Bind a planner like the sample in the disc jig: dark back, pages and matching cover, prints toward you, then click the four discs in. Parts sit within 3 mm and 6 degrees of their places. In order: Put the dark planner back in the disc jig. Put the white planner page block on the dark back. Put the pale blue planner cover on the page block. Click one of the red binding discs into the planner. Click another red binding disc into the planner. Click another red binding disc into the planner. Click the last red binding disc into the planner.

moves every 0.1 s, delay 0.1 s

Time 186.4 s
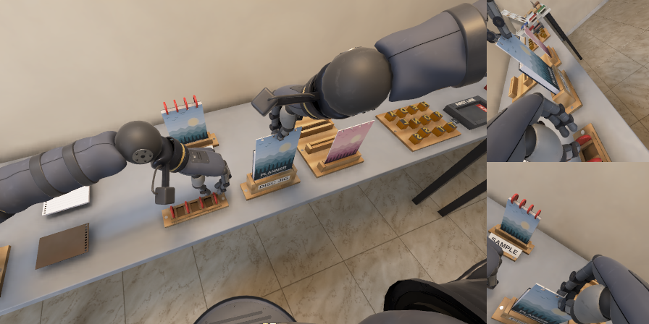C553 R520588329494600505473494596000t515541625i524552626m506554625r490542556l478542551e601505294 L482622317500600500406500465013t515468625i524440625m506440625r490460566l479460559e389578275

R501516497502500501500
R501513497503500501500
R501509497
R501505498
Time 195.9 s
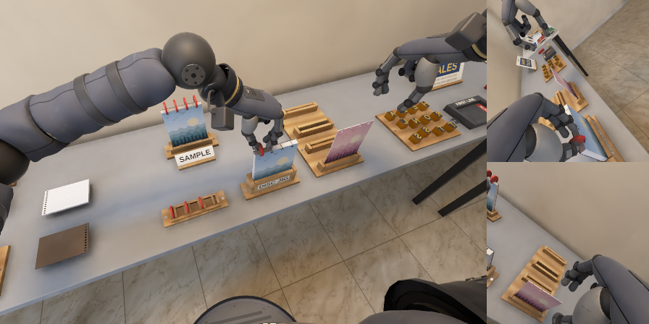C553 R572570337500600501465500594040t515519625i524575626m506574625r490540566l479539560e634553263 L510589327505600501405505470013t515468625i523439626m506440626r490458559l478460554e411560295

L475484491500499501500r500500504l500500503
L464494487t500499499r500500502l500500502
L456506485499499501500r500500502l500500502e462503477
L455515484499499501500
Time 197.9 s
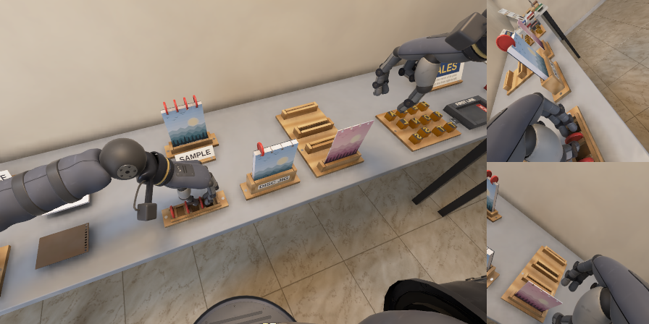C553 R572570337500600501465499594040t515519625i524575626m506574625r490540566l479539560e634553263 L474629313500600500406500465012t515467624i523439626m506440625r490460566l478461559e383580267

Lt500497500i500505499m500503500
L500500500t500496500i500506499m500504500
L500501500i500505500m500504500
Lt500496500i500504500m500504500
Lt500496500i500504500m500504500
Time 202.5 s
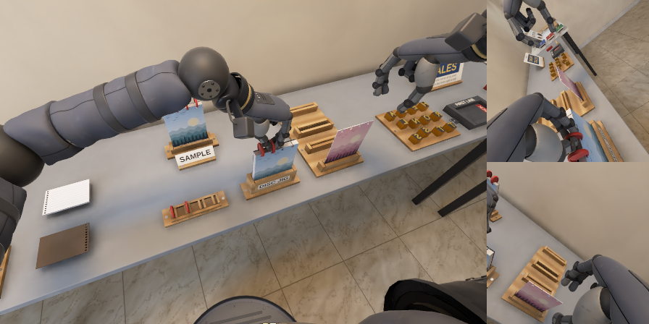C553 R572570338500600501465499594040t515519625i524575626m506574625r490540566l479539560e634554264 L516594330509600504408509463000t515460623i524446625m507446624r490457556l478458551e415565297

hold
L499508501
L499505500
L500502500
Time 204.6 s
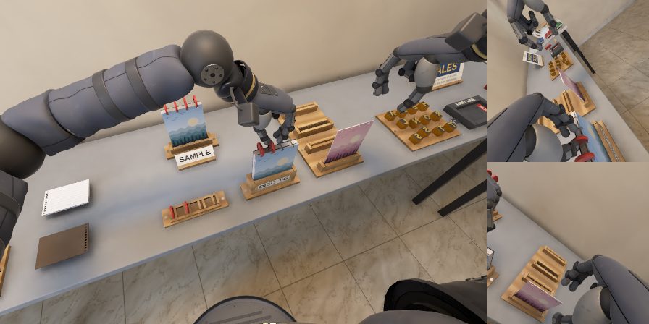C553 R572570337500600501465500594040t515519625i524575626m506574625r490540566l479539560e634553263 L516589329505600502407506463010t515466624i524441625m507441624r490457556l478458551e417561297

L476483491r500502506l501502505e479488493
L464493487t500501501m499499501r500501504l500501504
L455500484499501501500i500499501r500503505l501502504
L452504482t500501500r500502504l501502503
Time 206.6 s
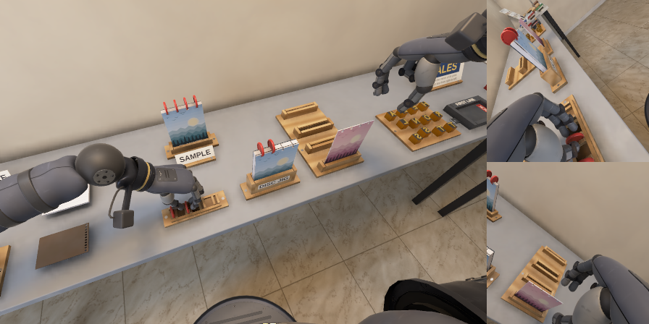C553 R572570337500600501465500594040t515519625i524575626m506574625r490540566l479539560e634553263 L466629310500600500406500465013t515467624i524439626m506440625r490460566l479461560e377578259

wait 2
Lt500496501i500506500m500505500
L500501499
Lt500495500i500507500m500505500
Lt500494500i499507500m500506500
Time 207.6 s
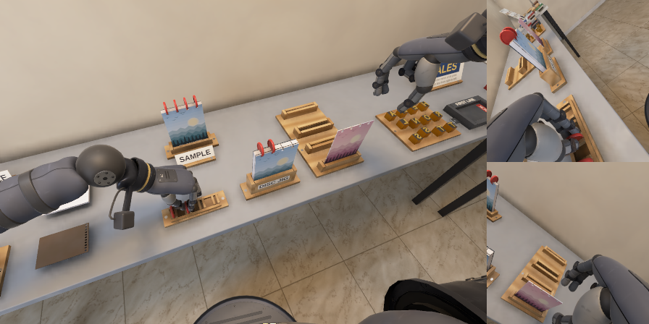C553 R572570337500600501465499594040t515519625i524575626m506574625r490540566l479539560e634553263 L466629310500600501406500465001t515462625i524447626m506446626r490460566l479461559e377578259

L499493500i497513494m499511493r500500497l501500497
L500483500t503474488i496515494m499513493r500500497
L502470501t503475489i496514494r500500497l501500497
L506459502r500500497l500500498
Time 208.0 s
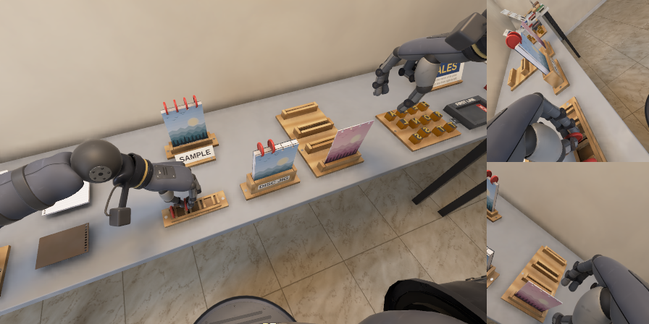C553 R572570337500600501465500594040t515519625i524575626m506574625r490540566l479539560e634553263 L466624310500600501406500465000t515460624i524447626m507446625r490460562l479461556e376577259

L514454505
L520454508500500499500t504474489r500499497l500500498
L525456510500500498500e515482528
L528457512500500498500e518481530
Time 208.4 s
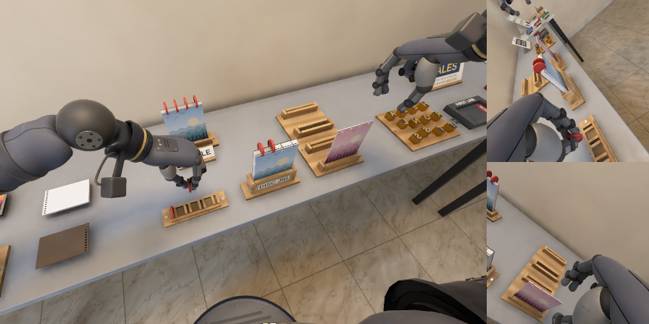C553 R572570337500600501465500594040t515519625i524575626m506574625r490540566l479539560e634553263 L472605313501600501406501465000t515461624i524448626m507446625r490459559l479461553e379570267

L530458512501500498500r500499498l500499499e523482531
L531461512e525483530
L535466513501500498500e529482530
L540473515r499499499l500499499
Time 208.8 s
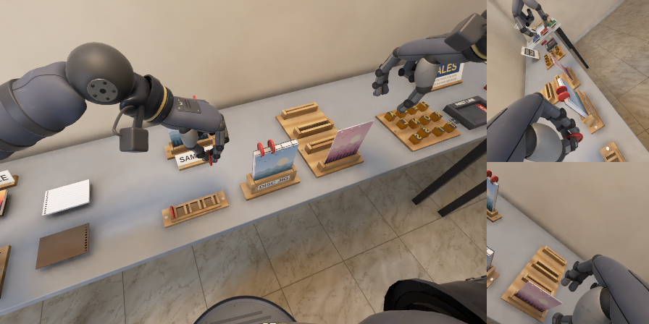C553 R572570337500600501465500594040t515519625i524575626m506574625r490540566l479539560e634553263 L486587318503600502407504465000t515461624i524447626m507446625r490458557l479460552e388563280

L544484517500500498500
L547493518501500498500
L547498518501500498500
L545500516501500498500
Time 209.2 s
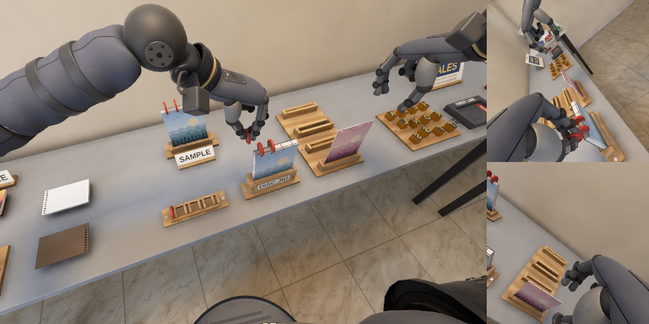C553 R572570337500600501465500594040t515519625i524575626m506574625r490540566l479539560e634553263 L505581325506600502407506465000t515461624i524447626m507446625r490458556l478459551e405557292

L538503514
L530507511
L518515507e514504504
L508522503
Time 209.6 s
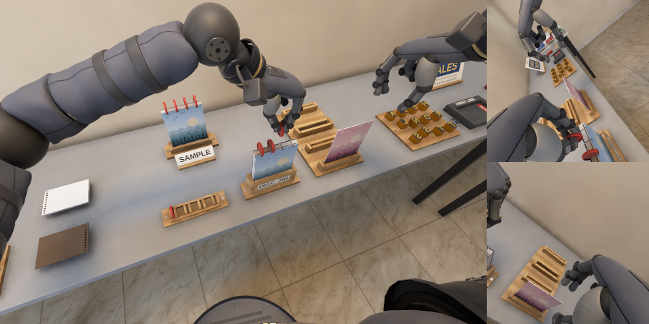C553 R572570337500600501465499594040t515519625i524575626m506574625r490540566l479539560e634553263 L521583331507600502407507465000t515461624i524447626m507446625r490458556l478459551e420557299

L501520501
L499514500
L499506500
L500502499
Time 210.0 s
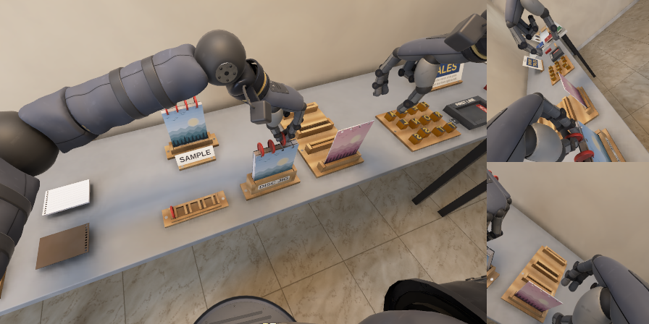C553 R572570337500600501465500594040t515519625i524575626m506574625r490540566l479539560e634554263 L522591331507600503407508465000t515461624i524447626m507446625r490458556l478459551e421561299

hold
Lt505474489m498514493r500499499l500499500
L500500500500499500500
L500501500500495501500
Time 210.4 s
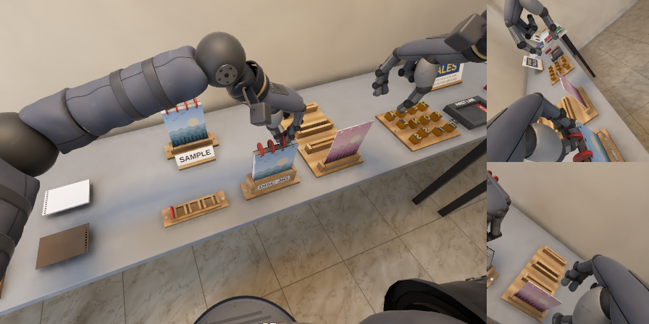C553 R572570337500600501465500594040t515519625i524575626m506574625r490540566l479539560e634554263 L522591331507600503407508465000t515461625i525447626m509446625r490457556l478459551e421562299

L501501500500492501500
L501503499499494501500
L500505499
L500506500
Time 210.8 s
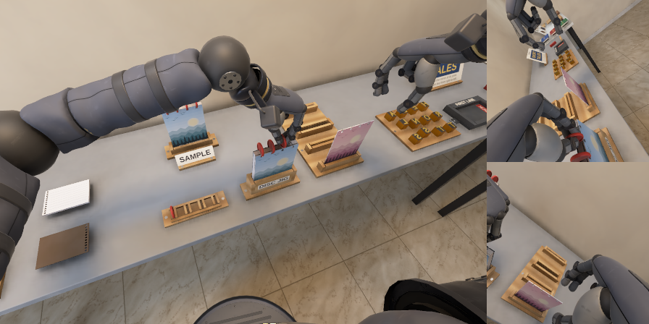C553 R572570337500600501465499594040t515519625i524575626m506574625r490540566l479539560e634554263 L522592331506600503410506457000t516461625i525447626m509446625r490457556l478458551e421561299

L500507500
L500507500t505473488i496513495m496514492
L500507500
L499508500
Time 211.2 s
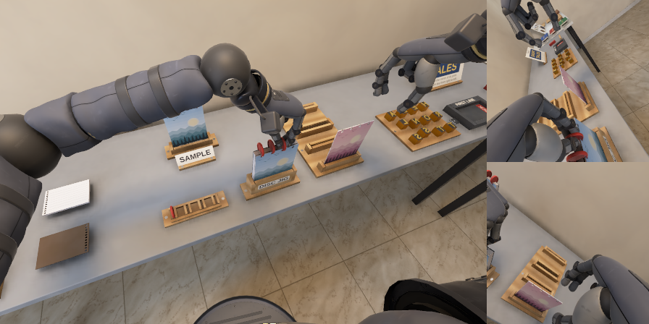C553 R572570337500600501465499594040t515519625i524575626m506574625r490540566l479539560e634554263 L522594331506600503410507457000t516461625i524447626m509446625r490457556l478458551e422562299

L499511501
L499512501
Lt502474488i496513494m496512494
L499508501
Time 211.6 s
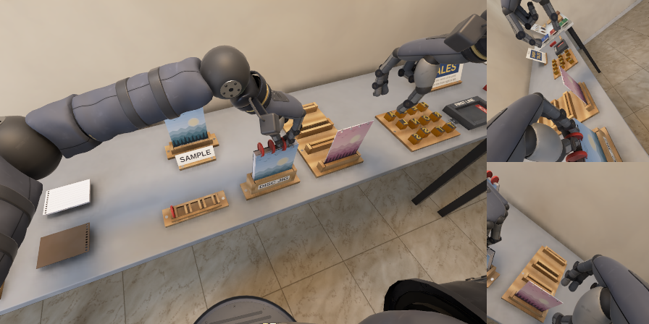C553 R572570338500600501465499594040t515519625i524575626m506574625r490540566l479539560e635554264 L522595332507600503410507457000t516461625i524447626m509447625r490457556l478458551e422563299

L499505501
L499501501
L499498501
L500497501
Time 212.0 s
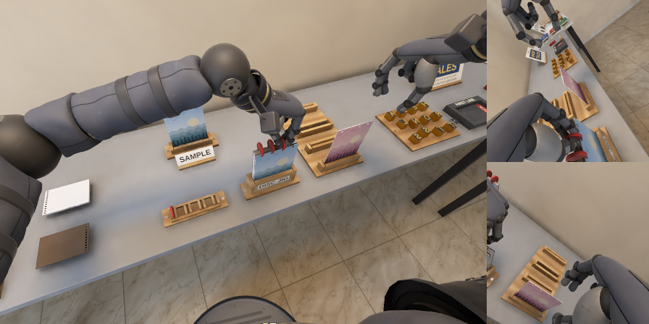C553 R572571337500600501465500594040t515519625i524575626m506574625r490540566l479539560e634554263 L522594331506600503410506457000t514460624i523447626m506446625r490457556l478458551e422563299

L500496500
hold
hold
hold
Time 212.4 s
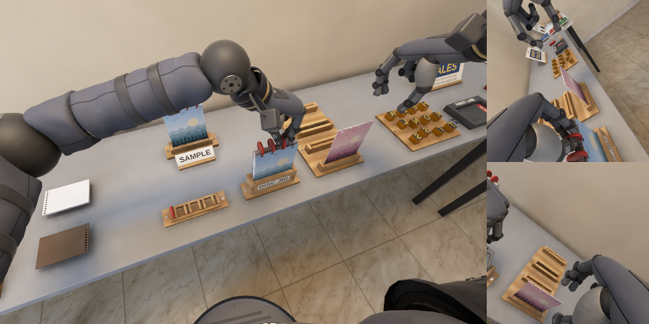C553 R572570337500600501465499594040t515519625i524575626m506574625r490540566l479539560e634554263 L522593331506600502410506457000t514461624i523447626m505446625r490457556l478458551e422562299

L500501500t503480492i498511496m500510495
L500502500t501493498i499504499m500503499
L500502500t500501500i500499500m500499500
Lt500502500i500498500m499498500
L501499500500500502500t500503500i500496500m499497500
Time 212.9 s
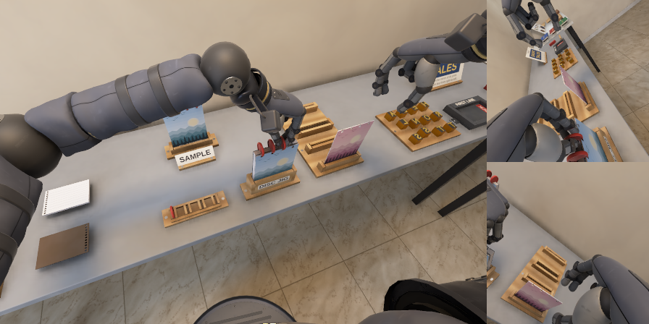C553 R572570337500600501465499594040t515519625i524575626m506574625r490540566l479539560e634554263 L522594331506600503410506457003t514463625i524445626m506444626r490457556l478458551e422562299

L502497501499500503500t500504500i500496500m500496500
L502491500t501504500i500494500m500495500r500502504l501502503
L500484499499500501500m501497500r500501504l500501503
L494478498t501501500r500502507l501502505
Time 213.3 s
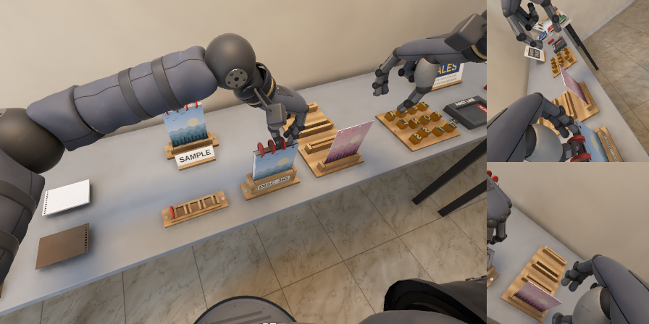C553 R572571337500600501465500594040t515519625i524575626m506574625r490540566l479539560e634554263 L523591331503600501410503457012t514467625i524441626m505440626r490458558l478459552e423560300

L488477496i500500499r500500504l500501503e491484499
L475485491500501500500r500500504l500500502
L464493487r500500502l500500502
L455498484500501500500r500500502
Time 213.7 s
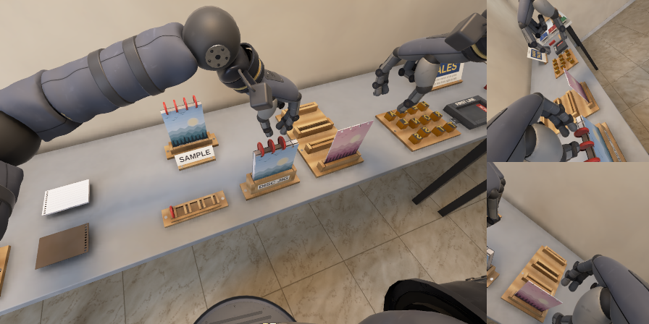C553 R572570337500600501465499594040t515519625i524575626m506574625r490540566l479539560e634553263 L515583329502600501409503458013t515467625i524440625m506439626r490459563l478460556e418555299

L450500482500502501500r500500502
L450504481499502501500l501500502
L451509482499502501500r500501501
L454518482499502501500r500501501
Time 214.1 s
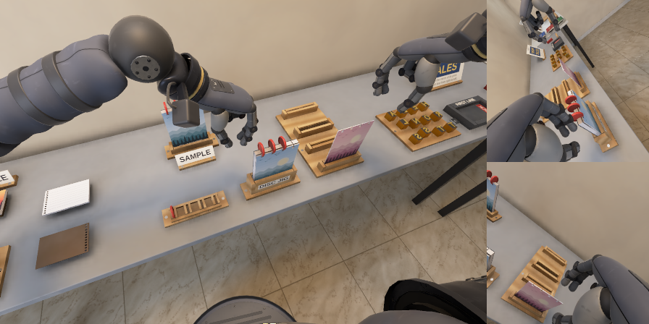C553 R572570337500600501465499594040t515519625i524575626m506574625r490540566l479539560e634553263 L494584321502600501409502460013t515467625i524440625m506439626r490459565l478461559e400558290

L458526483499502501500e462511466
L461532485499502501500e467513465
L462535486
L463536485500502501500
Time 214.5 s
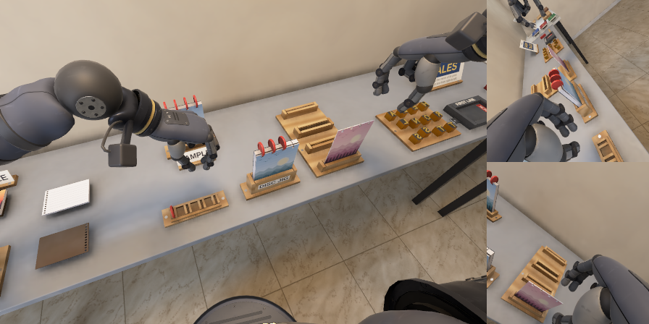C553 R572570337500600501465499594040t515519625i524575626m506574625r490540566l479539560e634554263 L476596314501600501407501462013t515467625i524440625m506439626r490460566l479460559e384563275

L465536485500502501500
L468536487
L473537490499501501500
L482535493
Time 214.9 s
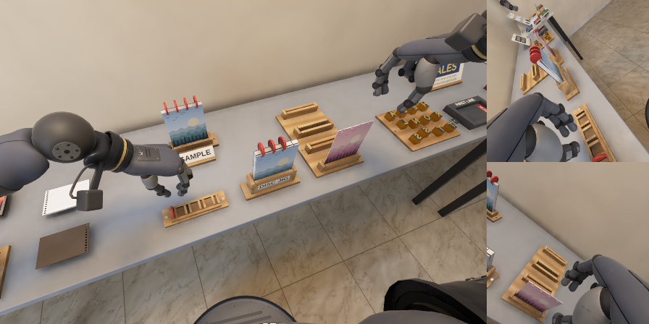C553 R572570337500600501465499594040t515519625i524575626m506574625r490540566l479539560e634554263 L461612309500600501407500464013t515467625i524440625m506439626r490460566l479460559e374570259

L490532496500501500500
L496527499
L499522500
L501516500
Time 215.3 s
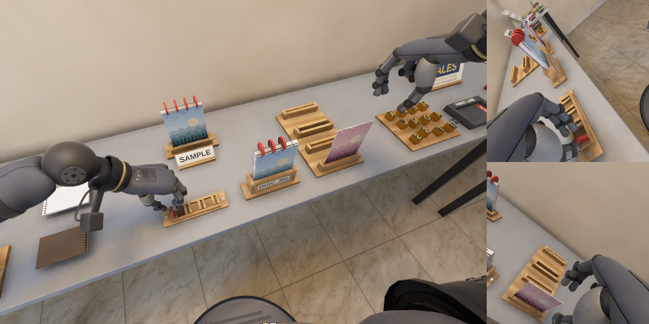C553 R572570337500600501465500594040t515519625i524575626m506574625r490540566l479539560e634554263 L457625307500600500406500465013t515467625i524440625m506439626r490460566l479460559e372574252

L500510500
L500505500
hold
hold
